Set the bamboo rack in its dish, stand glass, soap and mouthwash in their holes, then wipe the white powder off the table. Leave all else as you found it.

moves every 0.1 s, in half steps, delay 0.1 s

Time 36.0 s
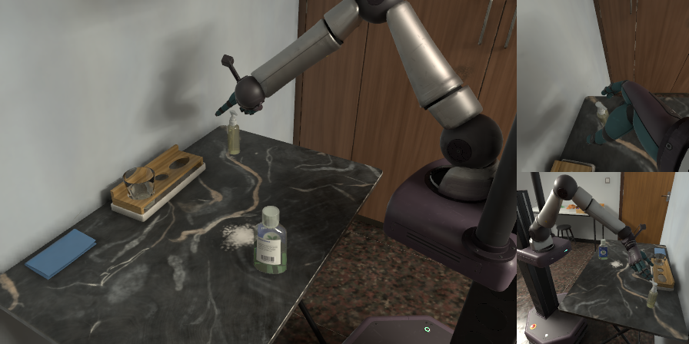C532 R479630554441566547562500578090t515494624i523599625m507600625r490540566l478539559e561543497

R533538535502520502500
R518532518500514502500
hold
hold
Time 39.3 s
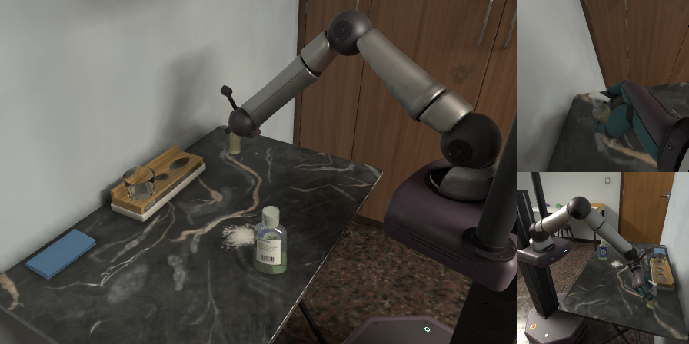C532 R478655566446565554571500571031t515522624i524567625m507570625r490540562l479540556e550563505

R497474492500494502500m499491497l500500498
R486450480502488504500t501517496r500501497l500500498
R468430459503480506500
R450424437503472508500r500501498l500501498
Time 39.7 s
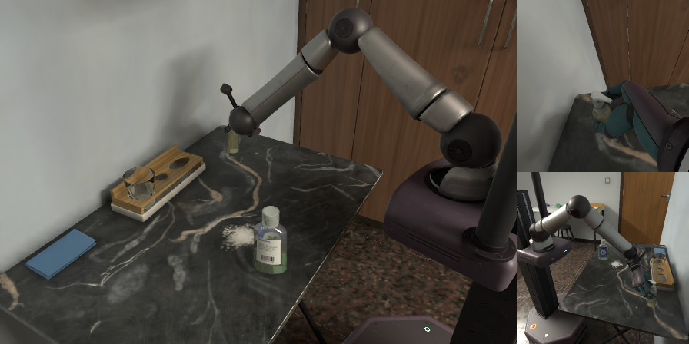C532 R477653565445564553569500572031t515522624i524566625m506570625r490540559l479540553e551561504

R434430417505466511500
R423436408505462511500
R420446401505460511500t502517496r499501499l500501499
R416452397505460513500e496482476
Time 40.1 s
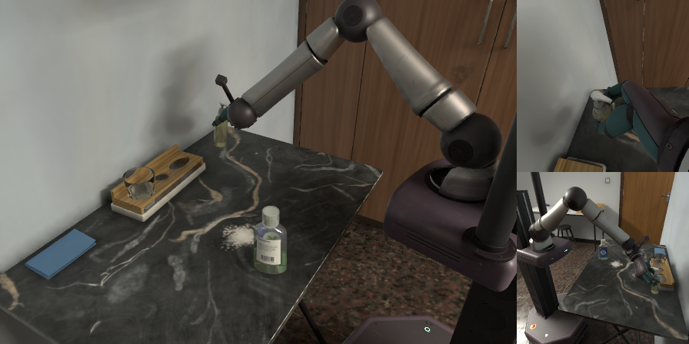C532 R468642554434560545557501582031t515522624i524566625m506570625r490541557l478541552e553554500

R416456397505460513500
R414460397505460513500r500502499
R414466397505458513500
R416474399505458513500
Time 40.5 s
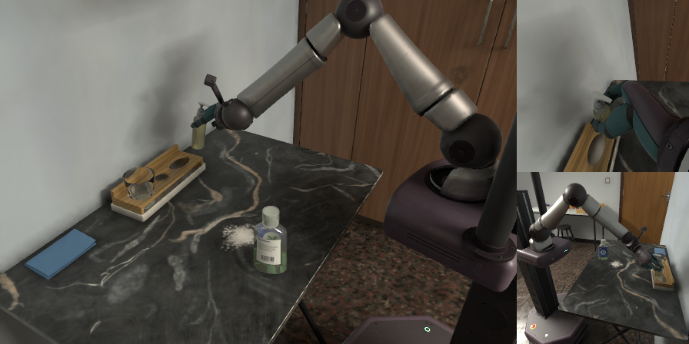C532 R454635538422555531538502593031t515522624i524566625m506569625r490542556l478542551e552551495

R421490404505458513500
R428506414505460513500
R443528432505464511500
R459544452503468510500
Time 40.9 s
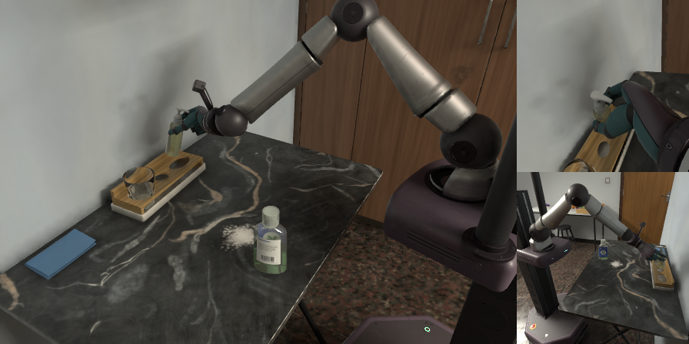C532 R440632522414549513516501599031t515522624i524566625m506569625r490543556l478542551e549552493

R475552469503476508500
R488550483501482506500
R497536492
R502520496500494502500
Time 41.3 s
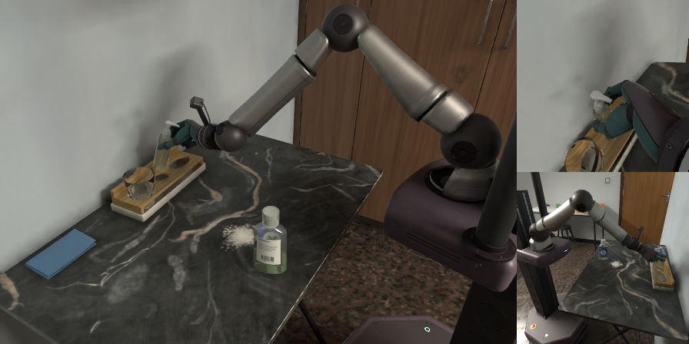C532 R434639515411545501501499600031t515522624i524566625m506569625r490543556l478542551e545559495

hold
R504500500
hold
hold
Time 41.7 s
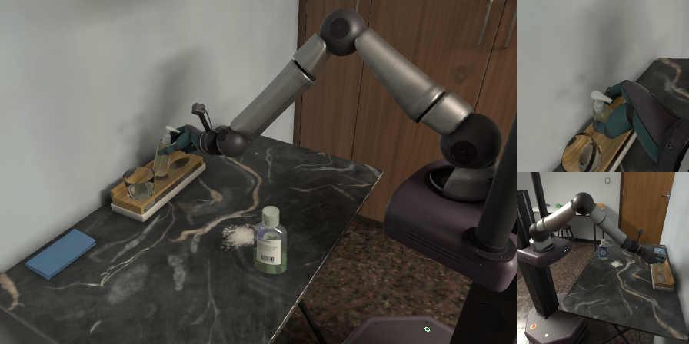C532 R434642514410544499499500600030t515522624i524566625m506569625r490543556l478542551e544561496

R500498500502500496500
R496500500503500490500
R494502499503498488500
R496506500
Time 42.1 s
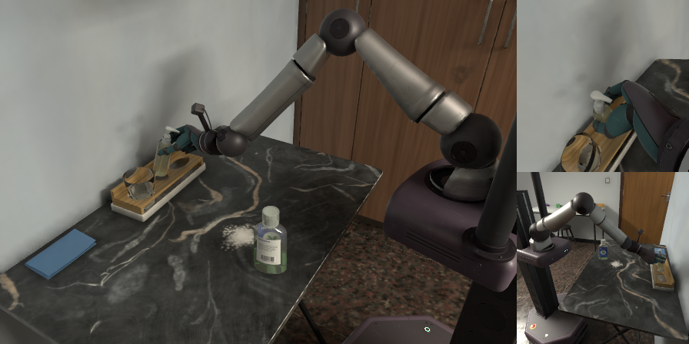C532 R434643515411546499499499600030t515522624i524566625m506569625r490543556l478542551e544561495

R500510500
R506510501
R510508501
R514504501
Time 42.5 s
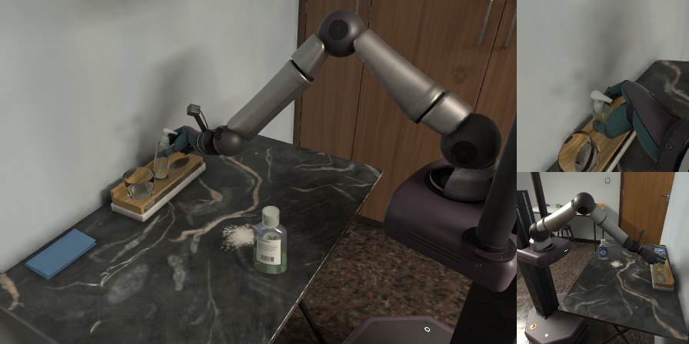C532 R433644514413549499498498600030t515522624i524566625m506569625r490543556l478542551e543561494

R512504501500500496500
R504502500501500490500
R496502500502502484500
R490500499500500480500
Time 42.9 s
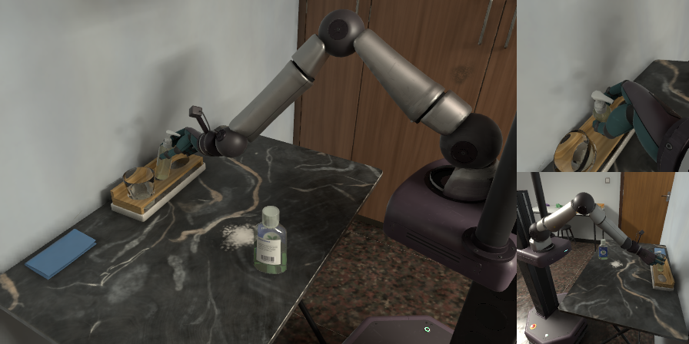C532 R434645515414551499498498600030t515522624i524566625m506569625r490543556l478542551e543561495

R486498499500500478500
R486498501500500480500t500516497
R486500499500500482500
R488502501500500484500
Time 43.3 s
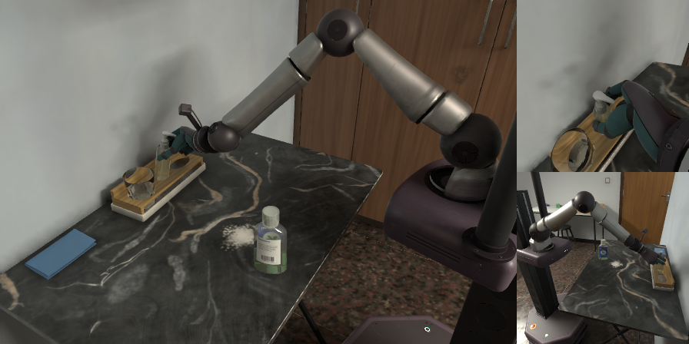C532 R432646514420560499498498600030t515522624i524566625m506569625r490543556l478542551e542560491

R488504499500500484500
R488504499501500486500
R492506499501500490500
R494510499501500494500
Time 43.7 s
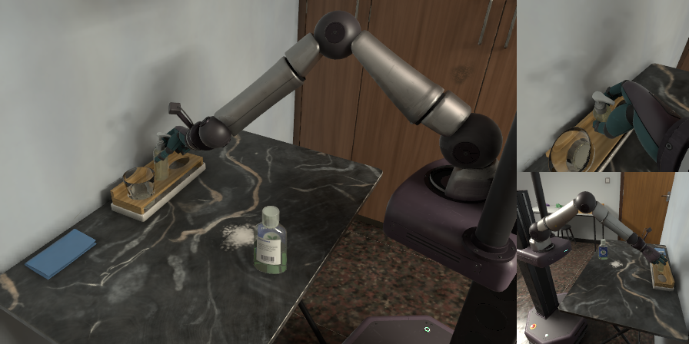C532 R430647515426567500498498600030t515522624i524566625m506569625r490543556l478542551e540561490

R498512500
R500512500
R500512500
R502512500
